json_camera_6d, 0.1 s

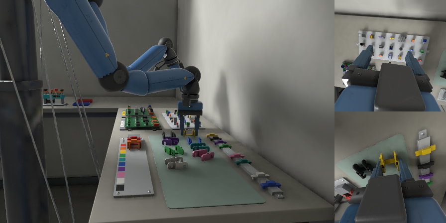R 88 83 1012, -1 99 17, 100 2 -6, 46. L 73 -129 1308, 36 87 33, 7 33 -94, 94. Base. Camera 278, 2 -98 -17
{"right": {"position": [0.088, 0.083, 1.012], "rotation": [0.061, -0.167, 0.984, 0.998, 0.025, -0.057], "gripper": 0.046}, "left": {"position": [0.073, -0.129, 1.308], "rotation": [0.930, -0.362, -0.062, 0.066, 0.332, -0.941], "gripper": 0.094}, "base": [0.000, 0.000, 0.000]}

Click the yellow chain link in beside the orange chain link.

{"right": {"position": [0.081, 0.056, 1.001], "rotation": [0.183, -0.162, 0.970, 0.983, 0.046, -0.178], "gripper": 0.036}, "left": {"position": [0.073, -0.129, 1.308], "rotation": [0.930, -0.362, -0.062, 0.066, 0.332, -0.941], "gripper": 0.094}, "base": [0.000, 0.000, 0.000]}
